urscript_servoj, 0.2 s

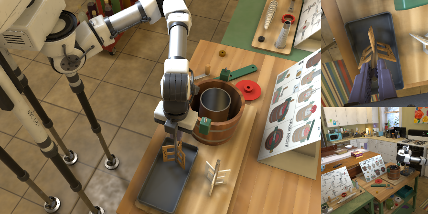R joints -39 101 83 122 76 90 20, 608 -159 199, -1 0 -100, 97 -23 -1, 11. Torso joints 681. Camera 687 -621 987, -15 57 -81, 98 18 -5
servoj([-0.6853, 1.7679, 1.4516, 2.1343, 1.3346, 1.5636, 0.3467])
rq_move(229)
set_torso([0.681])

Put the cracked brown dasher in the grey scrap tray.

servoj([-0.6207, 1.7669, 1.4754, 2.1233, 1.3478, 1.5472, 0.2969])
rq_move(235)
